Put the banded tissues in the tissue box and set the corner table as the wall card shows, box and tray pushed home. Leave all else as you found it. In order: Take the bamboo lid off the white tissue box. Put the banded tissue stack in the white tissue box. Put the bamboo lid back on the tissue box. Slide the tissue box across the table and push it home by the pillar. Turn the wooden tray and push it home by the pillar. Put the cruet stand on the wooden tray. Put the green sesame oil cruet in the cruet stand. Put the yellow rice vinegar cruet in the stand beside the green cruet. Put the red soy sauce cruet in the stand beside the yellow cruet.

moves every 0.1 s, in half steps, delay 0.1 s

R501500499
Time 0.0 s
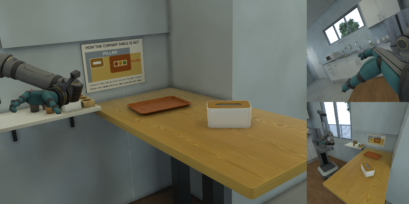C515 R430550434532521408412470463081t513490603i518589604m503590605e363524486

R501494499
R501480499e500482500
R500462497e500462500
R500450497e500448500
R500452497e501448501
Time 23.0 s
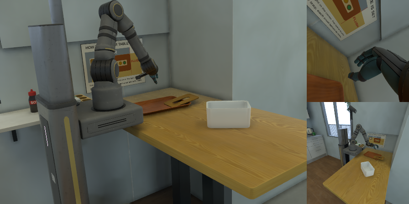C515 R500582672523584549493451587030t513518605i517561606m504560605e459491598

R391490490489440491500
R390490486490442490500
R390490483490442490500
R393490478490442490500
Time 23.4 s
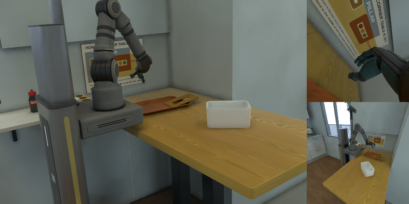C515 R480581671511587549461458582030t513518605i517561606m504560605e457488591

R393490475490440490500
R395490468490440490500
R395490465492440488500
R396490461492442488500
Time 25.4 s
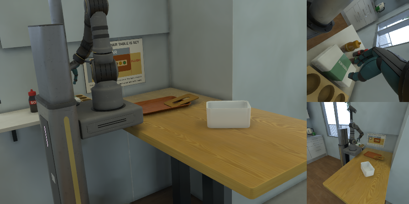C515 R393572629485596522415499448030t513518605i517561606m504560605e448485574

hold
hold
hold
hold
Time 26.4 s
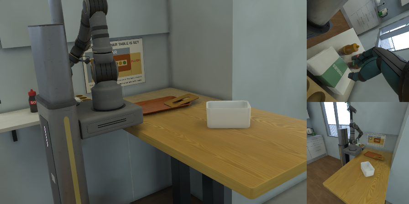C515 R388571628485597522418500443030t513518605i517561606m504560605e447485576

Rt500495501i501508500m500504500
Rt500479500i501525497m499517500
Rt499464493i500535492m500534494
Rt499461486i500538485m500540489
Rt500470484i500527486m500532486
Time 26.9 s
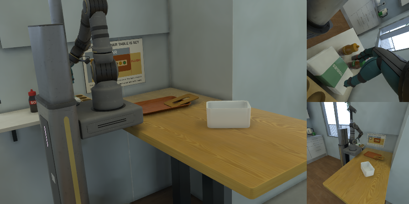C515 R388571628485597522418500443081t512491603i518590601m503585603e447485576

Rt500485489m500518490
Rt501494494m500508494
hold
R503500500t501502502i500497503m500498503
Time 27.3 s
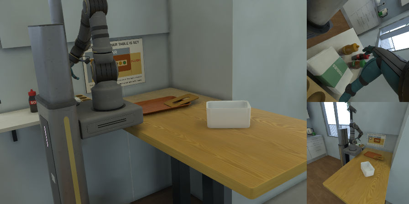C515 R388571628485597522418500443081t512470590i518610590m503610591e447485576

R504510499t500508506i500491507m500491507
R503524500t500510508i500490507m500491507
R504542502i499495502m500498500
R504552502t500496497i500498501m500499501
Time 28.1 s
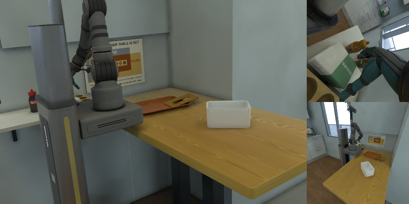C515 R389583628485597521418500443081t513476595i518600598m503600599e445486583

R503544500t500504503e482510528
R501536499t500510504i500493503m500496501
R503522500500502500500t500501500i500500501m500499500
Rt500503501i500499500m500498500
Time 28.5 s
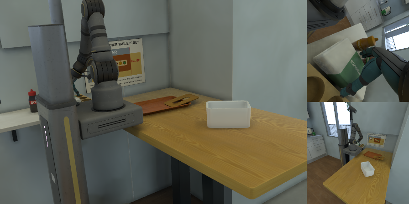C515 R389591629485597521418500443081t513483599i518595600m503597600e442488588

Rt500512504i500494502m500496501
Rt500498500i500502499m500502500
hold
hold
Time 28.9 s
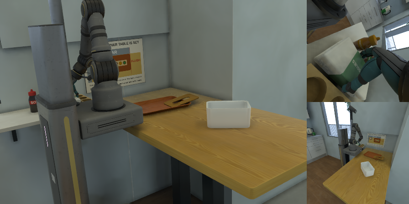C515 R389592629485597521417500444081t513486601i518595600m503597601e441488589

hold
R501498499
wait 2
R501498499t500506503i500495503m500495503
hold
Ri500495503m500495503
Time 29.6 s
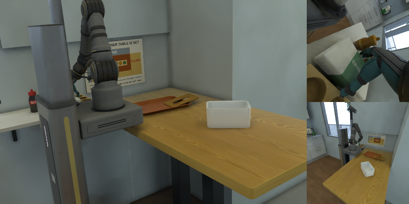C515 R389592628485597521417500444081t513481599i518597599m503598601e442488589

Ri500495503m500495503
Rt500505502i500495503m500495502
Rt500504502i500494503m500494502
Ri500499501m500495501
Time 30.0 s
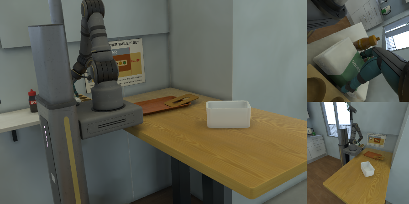C515 R389592628485597521417500444081t513487602i518591603m503591605e442488589

Rt500499500m500495500
Rm500496500
Rm500496500
Rm500495500
Rt500504502i500499501m500501500
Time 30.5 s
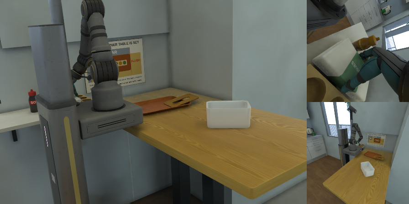C515 R389592628485597521417500444081t512486602i518589604m504584605e442488589

Rt500510503i500495502m500499500
Rt500515504i500492502m500497500
Rt500515504i500491503m500494501
Rm500494500
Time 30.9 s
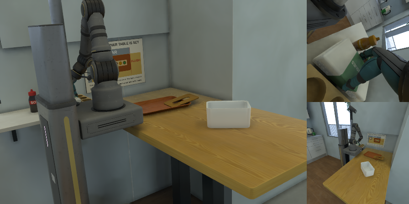C515 R389591628485597522417500444081t512490603i518587605m504584605e442488589

R501492499t501516503i500490502m500491500
R501476499
R503456500t501515503
R504434502500504500500
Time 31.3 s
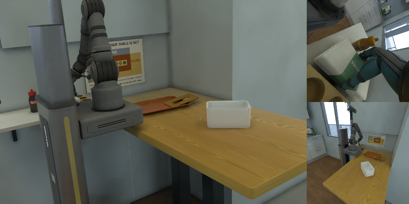C515 R389590628486597521417500444078t513493604i518583606m504582605e442488588

R520424506500512500500
R542422515500522500500
R573434524500532500500
R601448531500538500500
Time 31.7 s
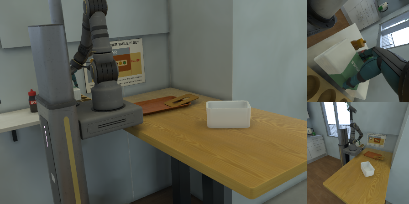C515 R393577630487597523413500450076t513494605i518583606m504582605e446485579

R621464531500542500500
R634476527500542500500t499512502m500492500
R638486520500540500500
R640492513500538500500
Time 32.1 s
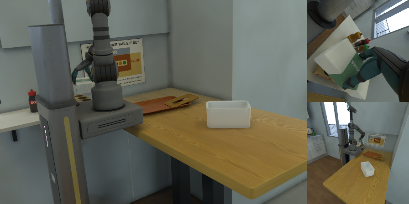C515 R413571635493596525404500473076t513494605i518583606m504581605e451485568

R641494506499538499500
R643496502499536499500
R643496497499536499500e505502482
R642498489500536500500e506502489
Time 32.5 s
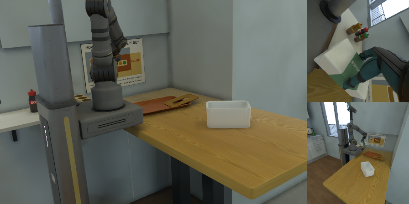C515 R437570637498597526400500494075t513494605i518583606m503581606e452486562

R640498485500536500500
R641500479499536499500
R641500477500534497500
R641500471500536497500
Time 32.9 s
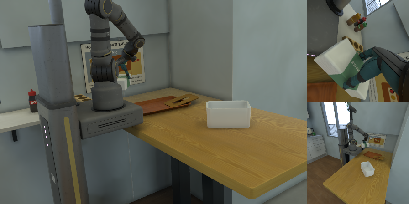C515 R460570634503597526401499515075t513494605i518582606m503581606e453486561

R639500467499536499500
R638500462499536499500t498511502
R637500458499536499500
R636500454500536497500
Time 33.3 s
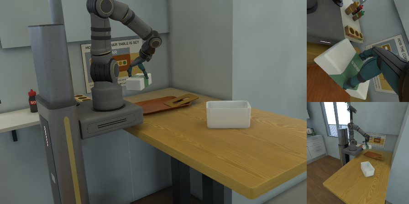C515 R484570629508597524407499536075t512494604i518582606m503581606e454485566

R634500450499536499500
R633502445499536499500
R632502444499538499500
R629502441500538497500
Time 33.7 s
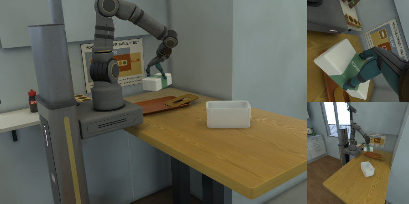C515 R506570620513597522416499555076t511493604i518582606m503581606e458485576

R626500435501538499500t501512502i500495501e561526569
R623500432500540500500
R622502428499540499500
R619502425499542499500
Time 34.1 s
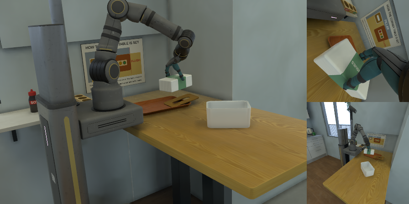C515 R528570609518597518431499572075t512494604i518582606m503581606e468490588

R615502421500542497500
R614502419501544499500
R611504416500546500500
R608506416500548500500
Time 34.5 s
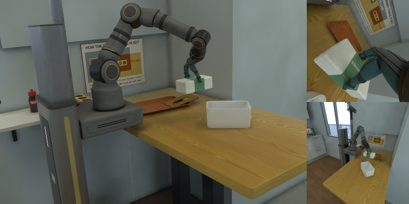C515 R548571596522597513451499587075t512494604i518582606m503581606e482497592

R601506418499548499500
R593508420499548499500
R584510426499550499500
R577512433500550497500
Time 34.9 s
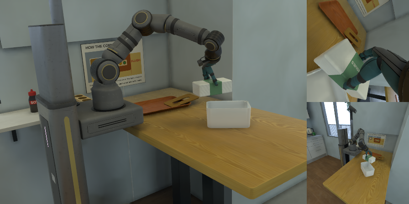C515 R565572581524597506477500597075t512494604i518582606m503581606e494505588

R565516441500548497500
R552518453500544497500
R536520468500538500500
R522518482500530500500
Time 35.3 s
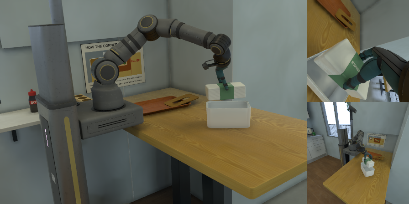C515 R576575571526597499505500600075t512494604i518582606m503581606e500510584

R510514490500520500500
hold
hold
hold
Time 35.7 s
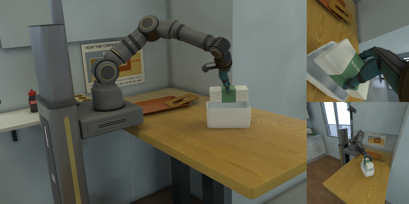C515 R578577569525597496516500599075t512494604i518582606m503581606e501511584

hold
hold
R500500503
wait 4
R500514500
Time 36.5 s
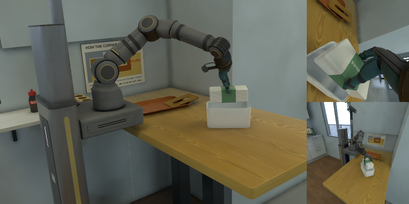C515 R578577570525597496516500599075t512494604i518582606m503581606e501511584

R500528500
R499544499
R500548500
R499552501
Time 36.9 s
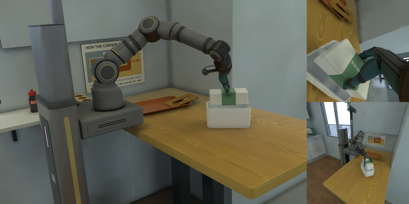C515 R578581570525597496516500599075t512494604i518582606m503581606e502512584

R500552500
R500548500
R500540500
R500524500
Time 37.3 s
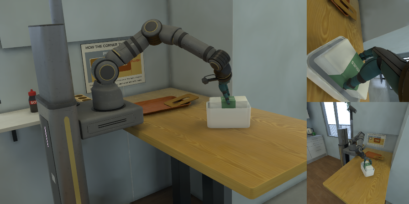C515 R578590570525597496516500599075t512494604i518582606m503581606e504515584

hold
R500502500
hold
hold
Rt500505501i499498500m500496500
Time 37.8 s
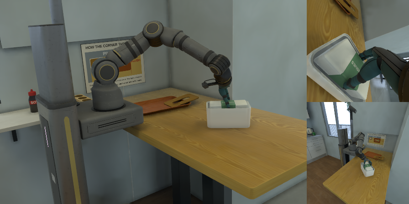C515 R578594570525597496516500599075t512494604i518582606m503581606e505517584

R500496500t500499500i500499500m500499500
Ri500501500m500501500
R500494500t500499500i500502500m500502500
R500492500i500502500m500502500
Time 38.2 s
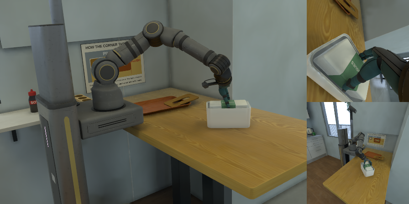C515 R578593570525597496516500599080t512491604i518584606m503583606e505517584

R500490500t500499500i500502500m500503500
R500492500t500497499i500504499m500507500
Ri500504498m500507499
R500498500
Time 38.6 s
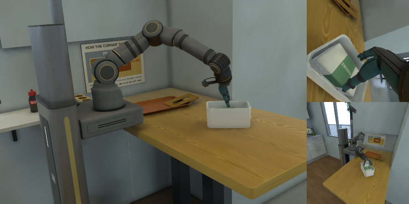C515 R578592570525597496516500599081t512489603i518587605m503588606e504516584

Rt501499500
hold
R500496500t500503501i500498500m500497500
R500482500t500509502i500493500m500491501
R500466503t500512502i500491500m500489501
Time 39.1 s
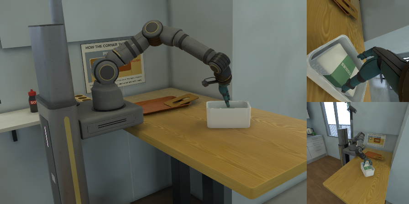C515 R578592570525597496516500599081t513490603i517584606m503589605e504516584

R494458514507506496500i500493499m500488500
R488462531517514492500t500511500i500492499m500488500
R477476560526522486500t500510500i500490500m500488500e457454524
R468488585530528485500t500509499i500488500m500488500
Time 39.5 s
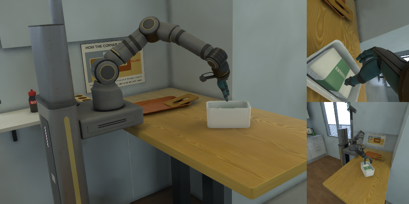C515 R577585573528596500520494598057t513504605i517573605m503574605e501512585

R459498608530530485500t500509500i500490500m500489500
R450504619530530488500t500510500i500495500m500495500
R446510626527528488500t500504500i500497500m500496500
R443512626526528489500t500503500
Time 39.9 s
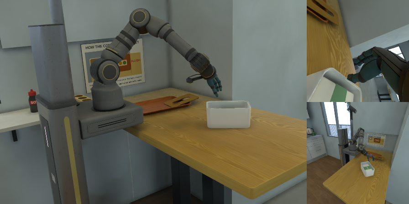C515 R570585591537592511536475590035t513515605i517562605m503563605e491503590

R443512626523528492500t500502500i500497500
R440510623523526495500t500510498i500493498m500496499e441476525
R442508622521526496500t500503500i500499500m500499500
R442506616520524498500t500499500i501502500m500501500
